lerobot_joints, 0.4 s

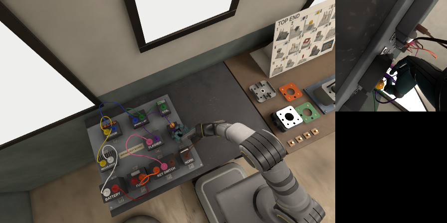R joints -19 48 -13 113 -63 -75 -59, 505 223 63, 82 50 -27, -52 85 -3, 5, tips 12 26 90, 15 51 92, 5 38 53. Torso joints 584. Base. Camera 286 292 901, 35 -9 -93, -41 -91 -6
{"j1.pos": -18.8, "j2.pos": 47.8, "j3.pos": -12.8, "j4.pos": 113.4, "j5.pos": -62.9, "j6.pos": -75.5, "j7.pos": -59.5, "grip.pos": 6, "thumb_x.pos": 12.0, "thumb_y.pos": 26.4, "thumb_z.pos": 90.2, "index_x.pos": 15.2, "index_y.pos": 50.7, "index_z.pos": 91.9, "middle_x.pos": 5.2, "middle_y.pos": 37.7, "middle_z.pos": 53.1, "t1.pos": 583.6, "forward.pos": 0.0, "left.pos": 0.0, "turn_left.pos": 0.0}

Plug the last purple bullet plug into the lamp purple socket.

{"j1.pos": -20.5, "j2.pos": 33.5, "j3.pos": -16.8, "j4.pos": 120.2, "j5.pos": -73.1, "j6.pos": -69.4, "j7.pos": -46.5, "grip.pos": 15, "thumb_x.pos": 14.5, "thumb_y.pos": 21.3, "thumb_z.pos": 90.2, "index_x.pos": 14.6, "index_y.pos": 56.3, "index_z.pos": 91.2, "middle_x.pos": 5.2, "middle_y.pos": 36.7, "middle_z.pos": 60.7, "t1.pos": 583.9, "forward.pos": 0.1, "left.pos": 0.1, "turn_left.pos": 0.0}
